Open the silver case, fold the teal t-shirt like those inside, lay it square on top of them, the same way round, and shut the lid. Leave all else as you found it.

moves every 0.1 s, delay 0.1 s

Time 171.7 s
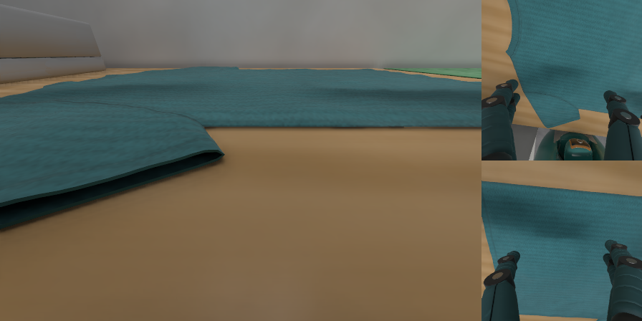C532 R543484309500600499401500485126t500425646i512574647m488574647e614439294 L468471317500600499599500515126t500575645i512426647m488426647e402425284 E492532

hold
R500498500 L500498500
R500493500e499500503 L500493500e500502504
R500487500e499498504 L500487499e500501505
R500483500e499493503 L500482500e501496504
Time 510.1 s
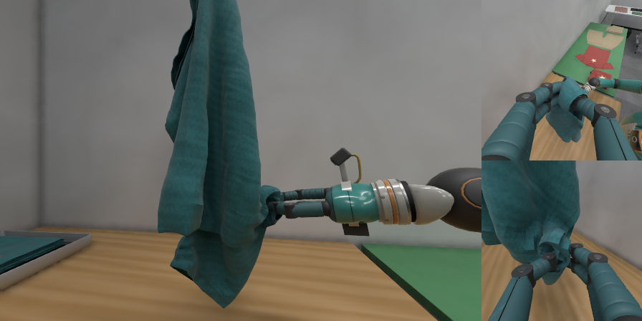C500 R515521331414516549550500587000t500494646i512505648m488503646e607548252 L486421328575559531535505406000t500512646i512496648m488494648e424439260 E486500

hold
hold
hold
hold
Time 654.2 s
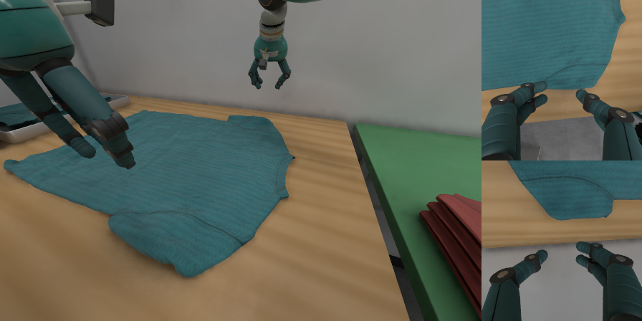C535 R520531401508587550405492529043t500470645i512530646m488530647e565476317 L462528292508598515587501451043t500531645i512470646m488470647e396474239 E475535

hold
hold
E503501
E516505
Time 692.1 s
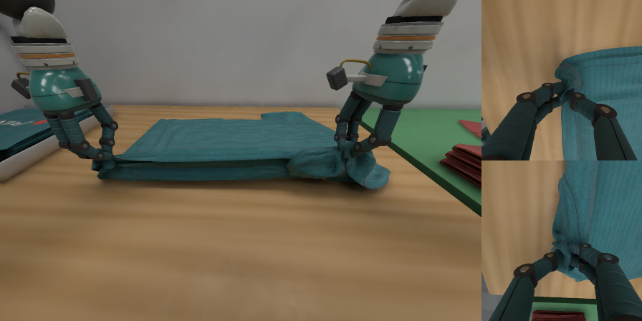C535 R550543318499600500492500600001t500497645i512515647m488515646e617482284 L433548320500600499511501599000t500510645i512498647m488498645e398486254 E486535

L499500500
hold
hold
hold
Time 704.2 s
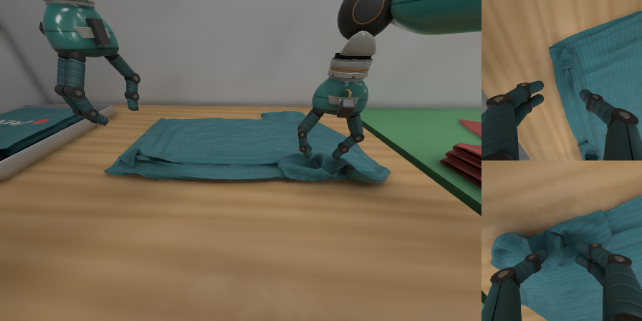C535 R544555332500600500403500522042t500470646i512529647m488529646e605489291 L441530331500600501536500593055t500536645i512465647m488464646e408476263 E486535

R499505500500498500500
R500500500
hold
hold
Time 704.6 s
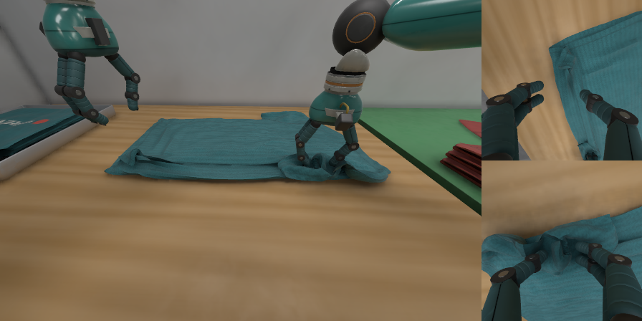C535 R543558331500600499402500519042t500470646i512529647m488529646e605490291 L440530331500600501536500593055t500536645i512465647m488464646e407476263 E486535

hold
hold
R500499501
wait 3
Rt500504500i500496500m500496500
Rt500505500i500495500
Rt500505500i500495500m500496500
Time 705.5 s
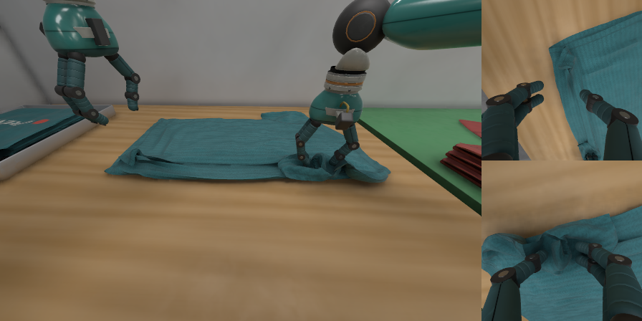C535 R543558332500600499402500519036t500473646i512526647m488526646e605490291 L441530331500600501536500593055t500536645i512465647m488464646e407476263 E486535

Rt500505500i500495500m500496500
Rt500505500i500495500m500496500
Rt500505500i500495500m500496500
Rt500505500i500495500m500496500
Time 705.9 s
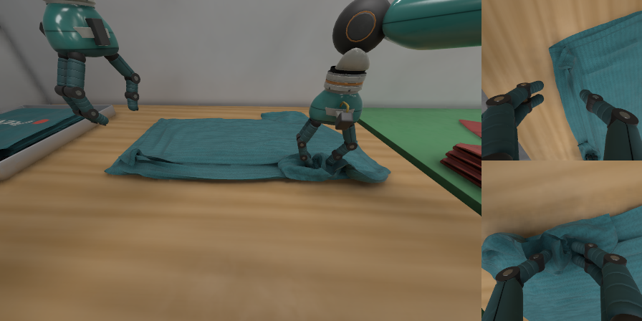C535 R543558332500600499402500519025t500479646i512521647m488522646e605490291 L441530331500600501536500593055t500536645i512465647m488464646e407476263 E486535

Rt500505500i500495500m500496500
Rt500505500i500495500m500496500
Rt500505500i500495500m500496500
Rt500505500i500495500m500496500
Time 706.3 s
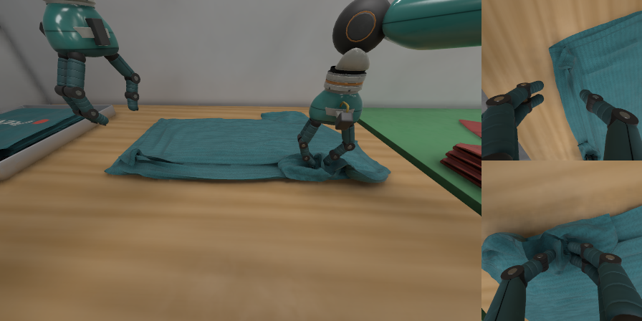C535 R543558332500600499402500519016t500484646i512516647m488518646e605490291 L441530331500600501536500593055t500536645i512465647m488464646e407476263 E486535

Rt500505500i500495500m500496500
Rt500505500i500495500m500496500
Rt500505500i500494500m500496500
Rt500506500i500494500m500496500
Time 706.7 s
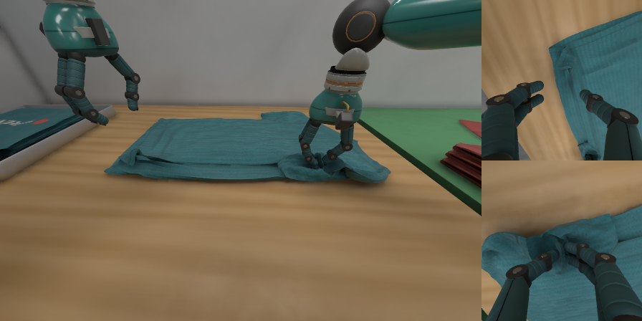C535 R543558332500600499402500519005t500489646i512510647m488514647e605490291 L441530331500600501536500593055t500536645i512465647m488464646e407476263 E486535

Rt500506499i500494499m500495500
Rt500507499i500493499m500495500
Rt500502499i500492499m500494500
Ri500497499m500493500
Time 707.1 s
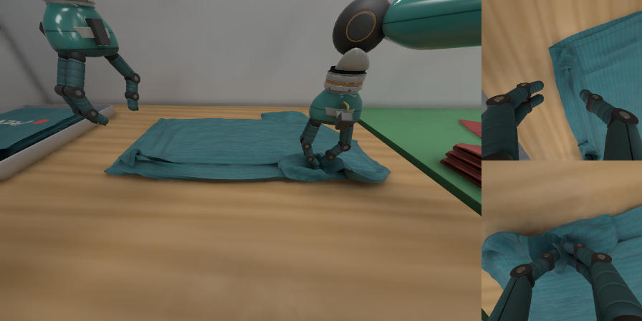C535 R543558332500600499402500519002t500490647i512508649m488511648e605490291 L441530331500600501536500593055t500536645i512465647m488464646e407476263 E486535

Rm500492499
Rm500492498
Rm500491498
Rt500516493i500488495m500488495
Rt500527485i500479489m500481489
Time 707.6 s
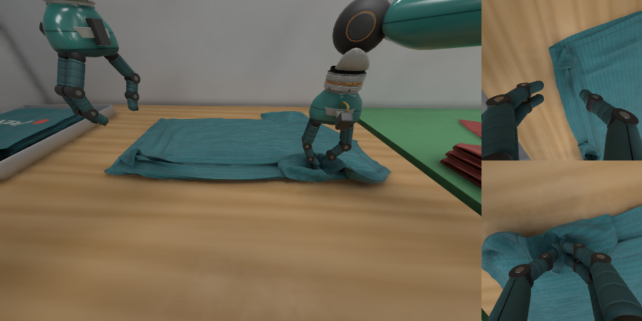C535 R543558332500600499402500519001t500489647i512507648m488507648e605490291 L441530331500600501536500593055t500536645i512465647m488464646e408476263 E486535

Rt500535477i500473484m500474484
Rt500534478i500474485
hold
Rt500532479
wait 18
R500496498
R500491495
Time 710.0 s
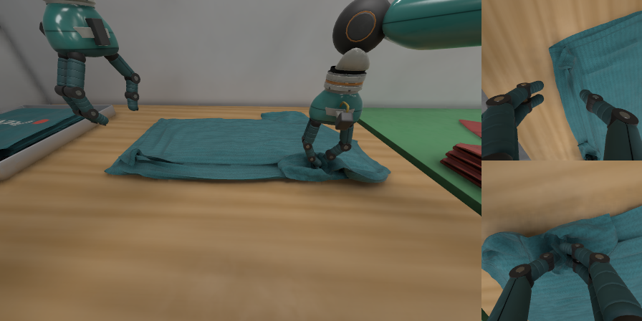C535 R543557331500600499402500519000t500491646i512505646m488506647e605489291 L441530331500600501536500593055t500536645i512465647m488464646e408476263 E486535

R500488494
R500487493
R500486491
R501486489
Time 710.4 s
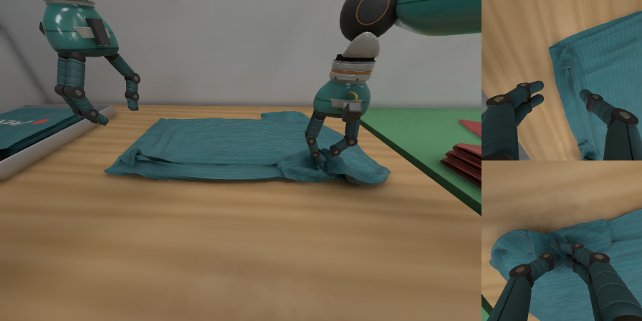C535 R544551327500600500402500519000t500491646i512504646m488506647e607487290 L441530331500600501536500593055t500536645i512465647m488464646e408476263 E486535

R501486488500499500500
R500486488
R500487486500500500500
R501489485
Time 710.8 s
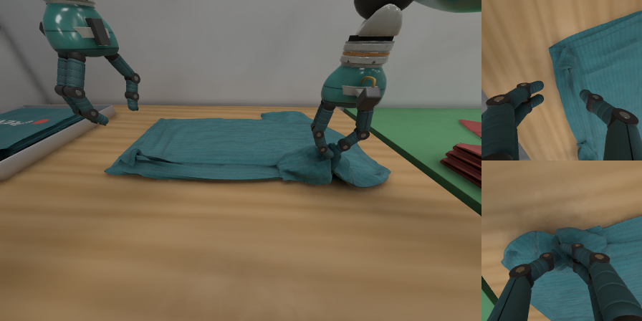C535 R544545322500600500402500519000t500491646i512504646m488506647e610484289 L441530331500600501536500593055t500536645i512465647m488464646e408476263 E486535

R501490485
R500490485
R500491485e506491497
R500493486
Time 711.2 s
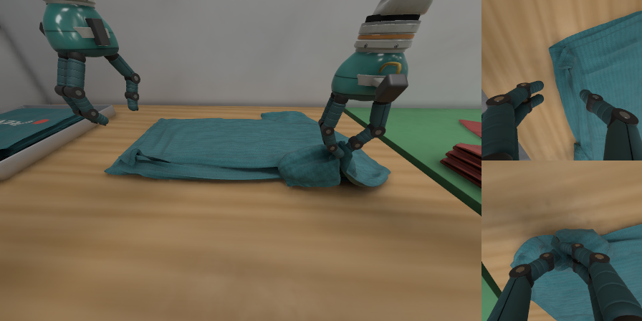C535 R544541316500600500402500519000t500491646i512504646m488506647e613481288 L441530331500600501536500593055t500536645i512465647m488464646e407476263 E486535

R501495488
R501496489
hold
R500499498
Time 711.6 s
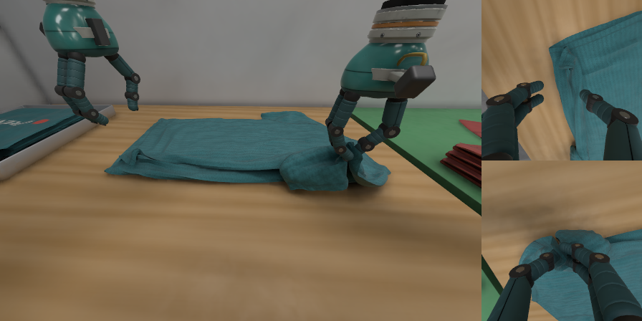C535 R545540312500600500402500519000t500491646i512504646m488506647e614479287 L441530331500600501536500593055t500536645i512465647m488464646e407476263 E486535

hold
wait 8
R500500499
R500502495
R501503490
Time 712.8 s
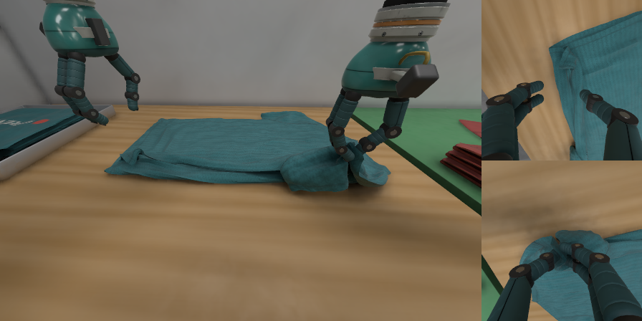C535 R545540311500600500402500519000t500491646i512504646m488506647e615479286 L441530331500600501536500593055t500536645i512465647m488464646e408476263 E486535

R501505487
R501506486
R501508486501500501500
R501510488
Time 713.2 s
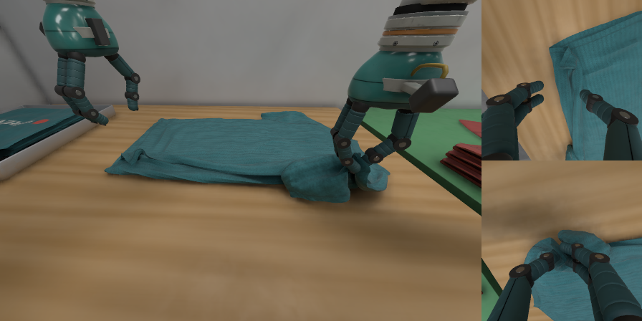C535 R545543305500600500402500519000t500491646i512504646m488506647e617480284 L441530331500600501536500593055t500536645i512465647m488464646e408476263 E486535

R501511490
R500512493
R500514496
R500516500
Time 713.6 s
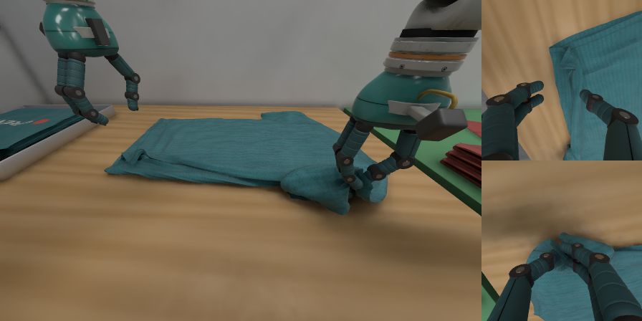C535 R545549302500600501402500519000t500491646i512504646m488506647e618483283 L441530331500600501536500593055t500536645i512465647m488464646e408476263 E486535

R500517502
R500516503
R501514505
R501513507
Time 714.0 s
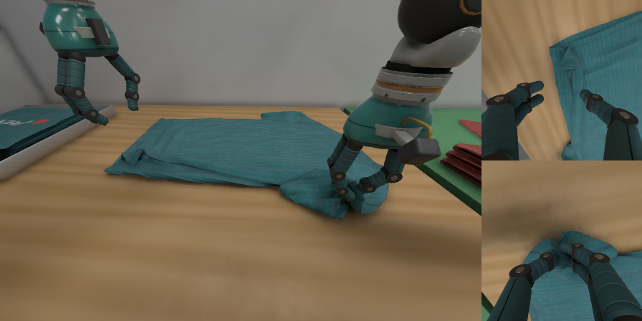C535 R546555304500600500402500519000t500491646i512504646m488506647e617486283 L441530331500600501536500593055t500536645i512465647m488464646e408476263 E486535

R500511509
R500509510
R501507510
R501506509
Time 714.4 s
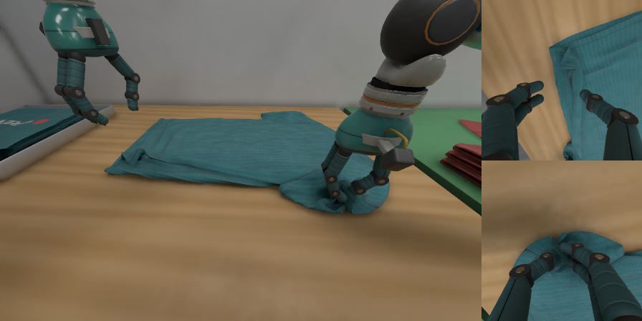C535 R546559308499600500402499519000t500491646i512504646m488506647e616489284 L441530331500600501536500593055t500536645i512465647m488464646e408476263 E486535

hold
hold
R500500500
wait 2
Rt500528483i500480489m500478488
Rt500510492i500497496m500495495
Rt500488499i500516500m500514499
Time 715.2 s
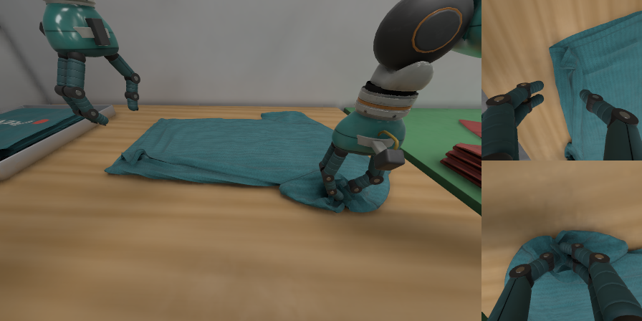C535 R546560309499600501402499519000t500491646i512505646m488507647e615489284 L441530331500600501536500593055t500536645i512465647m488464646e408476263 E486535

Rt500480500i500523501m500521500
Rt500478501i500524501m500523501
Rt500487501i500514501m500514501
Rt500496500i500505500m500505500
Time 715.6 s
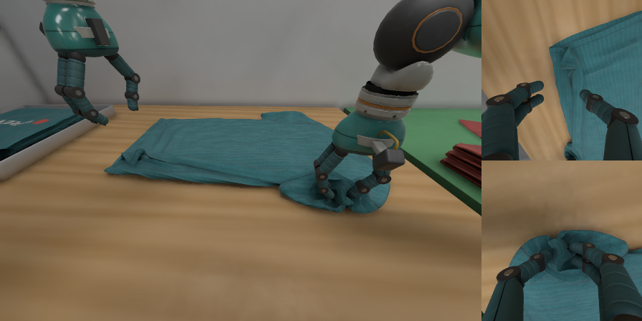C535 R546560309499600501402499519037t500472645i512526647m488526647e615489284 L441530331500600501536500593055t500536645i512465647m488464646e407476263 E486535

hold
Rt500501500i500499500m500499500
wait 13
R499489501
R499477501
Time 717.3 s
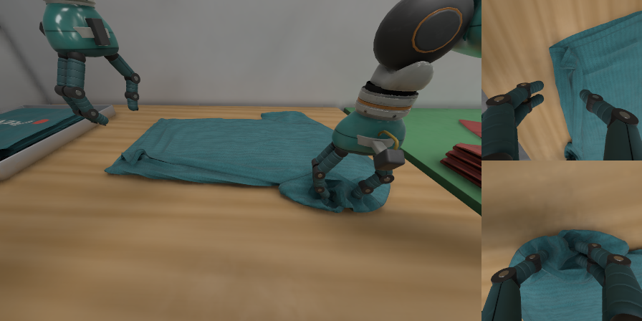C535 R546559309500600500402499519040t500471646i512528647m488528647e615488284 L441530331500600501536500593055t500536645i512465647m488464646e407476263 E486535

R500475501500502499500
R500480500499504499500
R500485500499509500500
R500488500500513500500
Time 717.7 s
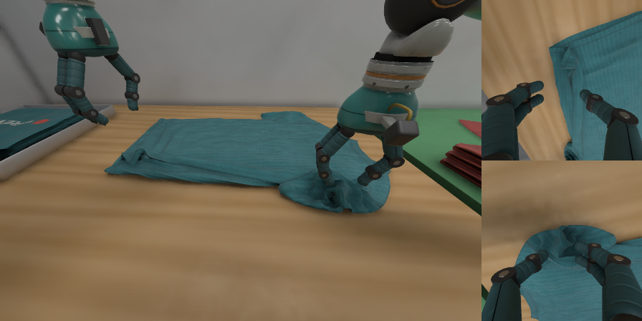C535 R546549309500600500403500526040t500471646i512528647m488528647e616484285 L440530331500600501536500593055t500536645i512465647m488464646e408476263 E486535

R500490499500515500500
R500491498500516500500
R500491498500518500500
R500491498500518500500
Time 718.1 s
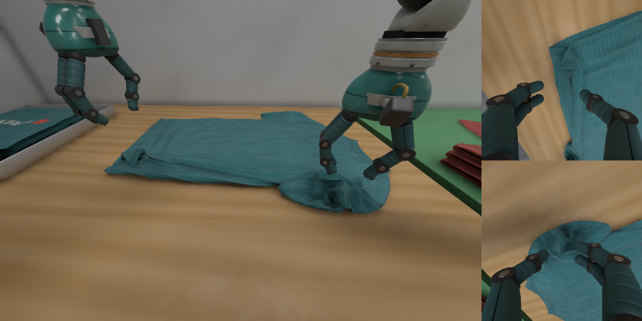C535 R546545308500600500411500545040t500471646i512528647m488528647e616483285 L441530331500600501536500593055t500536645i512465647m488464646e408476263 E486535

R500492497500518500500
R500493497500519500500
R500493496500519500500e501494500
R500494495500518500500
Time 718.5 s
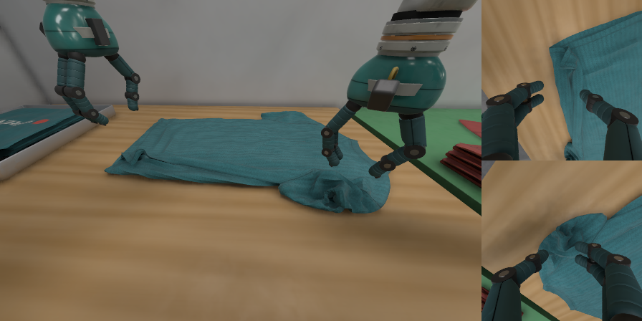C535 R546542307501600500429501570040t500471646i512528647m488528647e616481285 L441530331500600501536500593055t500536645i512465647m488464646e407476263 E486535

R499495495500518500500
R499497495500518501500
R499497495500518501500
R500497494500517500500
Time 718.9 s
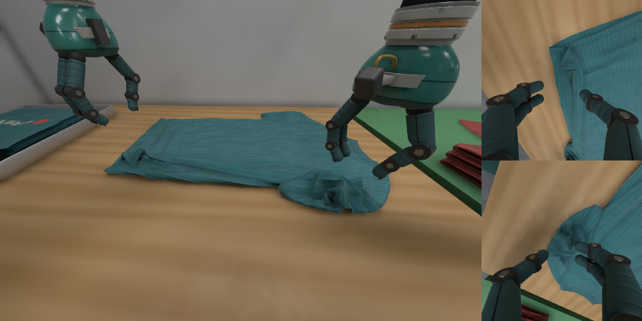C535 R545540305500600500447500585040t500471646i512528647m488528647e617481284 L441530331500600501536500593055t500536645i512465647m488464646e408476263 E486535

R500498494500516500500
R500499494500515500500
R500499494500514500500
R500499494500513500500
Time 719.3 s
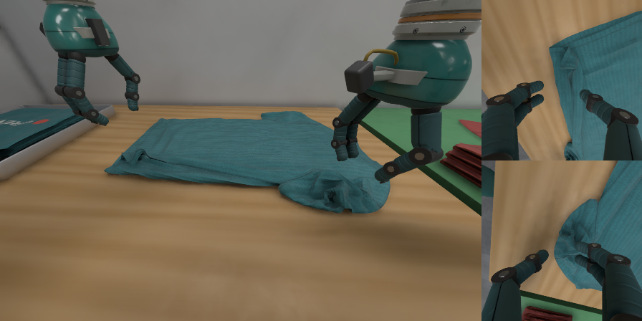C535 R545539302500600500469500595040t500471646i512528647m488528647e618481284 L441530331500600501536500593055t500536645i512465647m488464646e408476263 E486535

R500499495500511500500
R500500496500509500500
R500500498500505500500
R500500499
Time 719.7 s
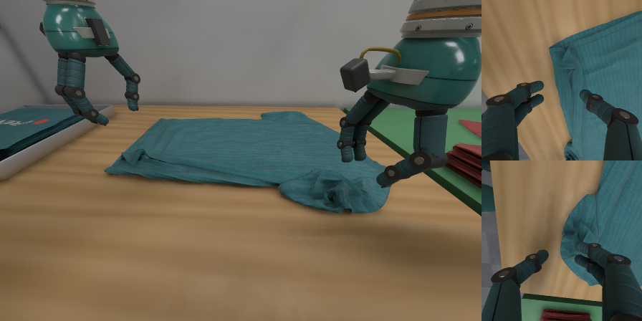C535 R545539300500600500484500599040t500471646i512528647m488528647e618481283 L441530331500600501536500593055t500536645i512465647m488464646e408476263 E486535

hold
hold
R496496508
R492491516
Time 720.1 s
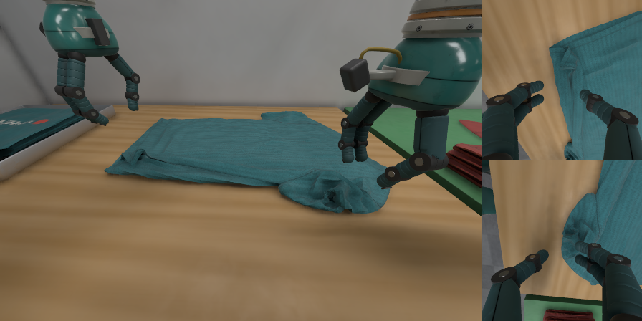C535 R544538302500600500484500599040t500471646i512528647m488528647e617481284 L440530331500600501536500593055t500536645i512465647m488464646e407476263 E486535

R488487521
R487486524
R487485526
R487485525
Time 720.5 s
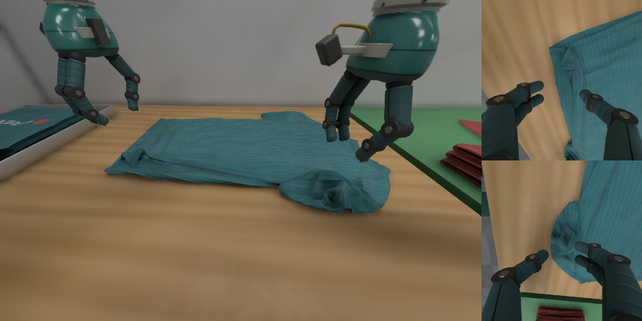C535 R539531313500600499484501599040t500471646i512528647m488528647e610480289 L441530331500600501536500593055t500536645i512465647m488464646e408476263 E486535

R488487522
R490489518
R495494511
hold
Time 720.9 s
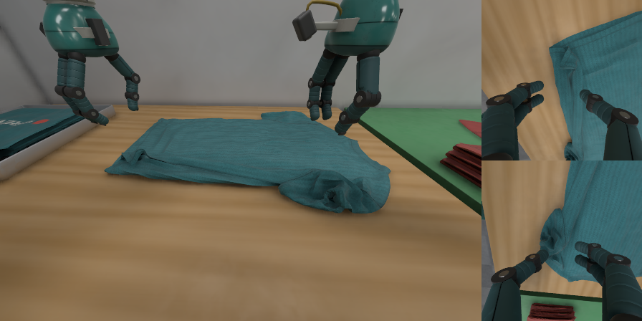C535 R535528319500600499484501599040t500471646i512528647m488528647e605479293 L441530331500600501536500593055t500536645i512465647m488464646e408476263 E486535

R500500500
hold
hold
B499496497
B498491491
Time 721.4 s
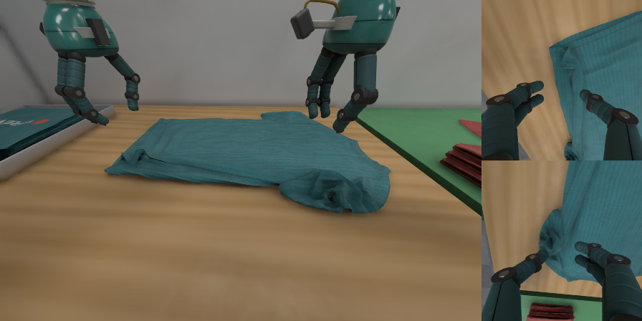C535 R535528319500600500484500599040t500471646i512528647m488528647e605479293 L441530331500600501536499593055t500536645i512465647m488464646e408476263 E486535

B497484484
B496478477
B495473472
L501500500 B494469469
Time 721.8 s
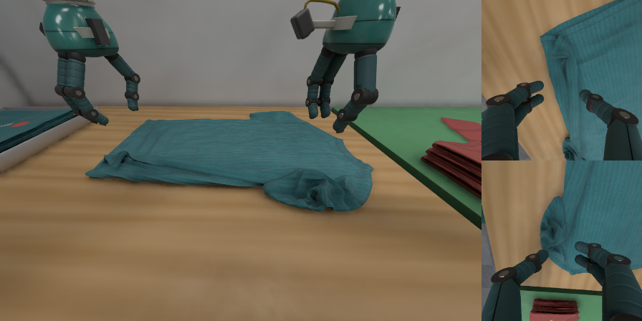C535 R535528319500600500484500599040t500471646i512528647m488528647e605479293 L441530331500600500536500593055t500536645i512465647m488464646e408476263 E486535

B493467466
B492465464
B492465464
B493466466
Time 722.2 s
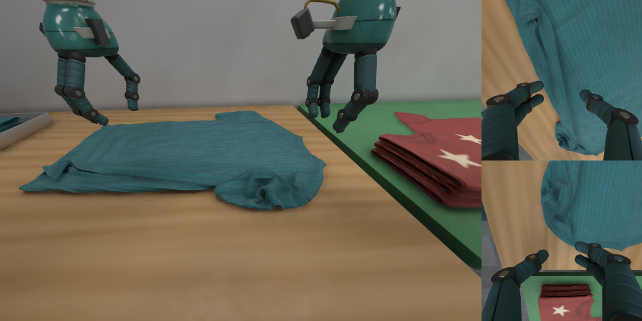C535 R535528319500600500484500599040t500471646i512528647m488528647e604479293 L440530330500600500536500593055t500536645i512465647m488464646e407476263 E486535

B494469468
B494473471
B495478476
B496483482
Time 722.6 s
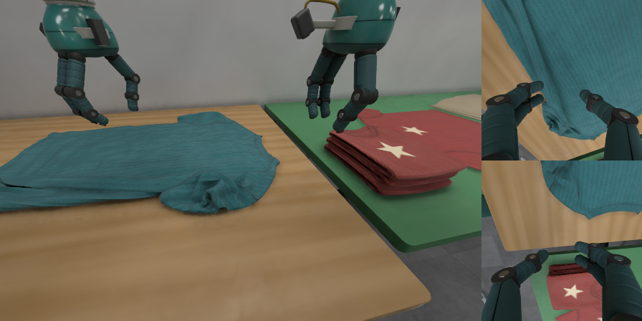C535 R535528319500600500484500599040t500471646i512528647m488528647e604479293 L440530330500600500536500593055t500536645i512465647m488464646e407476263 E486535

B498488488
hold
hold
hold
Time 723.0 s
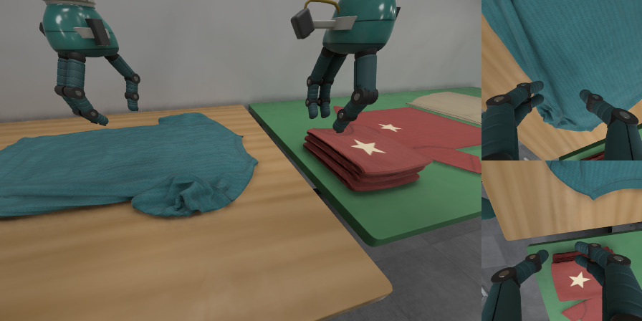C535 R535528319500600500484500599040t500471646i512528647m488528647e604479293 L440530330500600500536500593055t500536645i512465647m488464646e407476263 E486535

hold
hold
R501500500500501500500
hold
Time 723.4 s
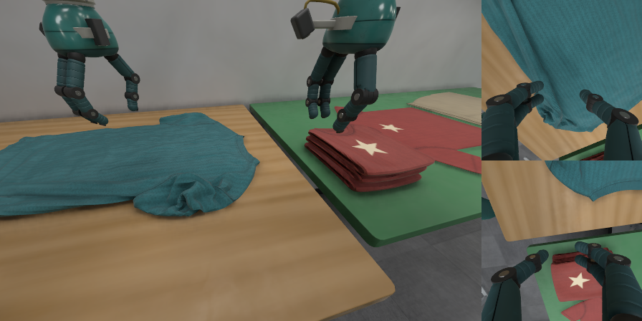C535 R535528319500600500484500599040t500471646i512528647m488528647e604479293 L440530330500600501536500593055t500536645i512465647m488464646e407476263 E486535

hold
E502500
E515507
E537518
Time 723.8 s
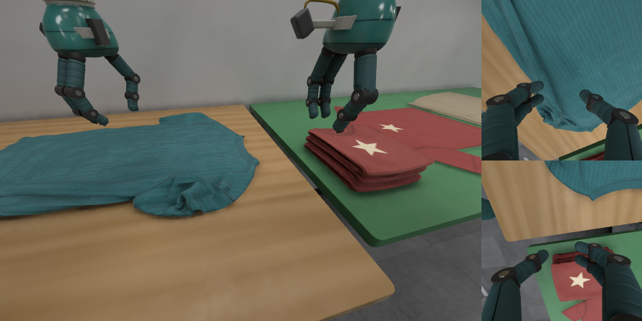C536 R536528318500600500486500599040t500471646i512528647m488528647e605479292 L442530331500600501537500593055t500536645i512465647m488464646e408476264 E487535

E555528
E554527
E537518
hold
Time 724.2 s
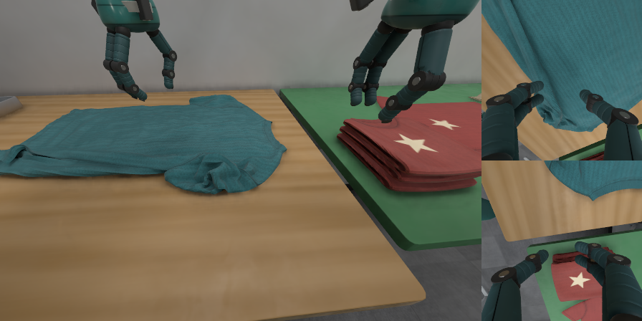C541 R553526310500600500505500600040t500471646i512528647m488528647e615477271 L462528341500600501554500584055t500536645i512465647m488464646e416474282 E498541

hold
hold
hold
hold
hold
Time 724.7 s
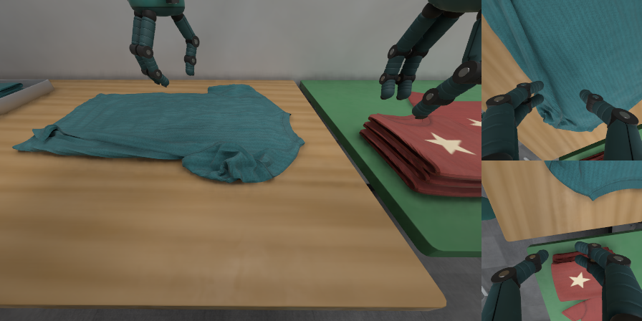C542 R556525308500600500509500600040t500471646i512528647m488528647e617477267 L467527343500600501557500582055t500536645i512465647m488464646e419474285 E500542

B503501500
B513504500
B527508500
B537511501
B536510501
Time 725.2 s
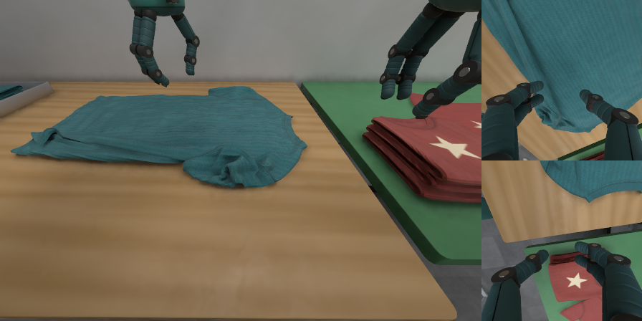C542 R556525308500600500509500600040t500471646i512528647m488528647e616477270 L467527343500600501557499582055t500536645i512465647m488464646e418474288 E500542

B524507500
hold
hold
hold
